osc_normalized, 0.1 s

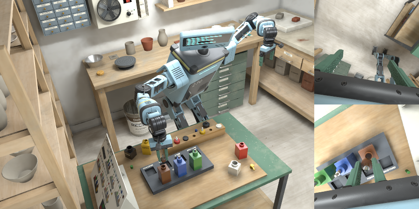R 500 -687 190, 14 -7 -99, -48 -88 -1, 26. L 368 364 278, 0 0 -100, 0 -100 0, 110. Base. Camera 1330 -1248 1238, -67 46 -58, 62 78 -10

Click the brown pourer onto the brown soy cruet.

[0.000, -0.009, -0.010, 0.000, 0.000, 0.000, 0.99, 0.000, 0.000, 0.000, 0.000, 0.000, 0.000, -1.00, 0.000, 0.000, 0.000]
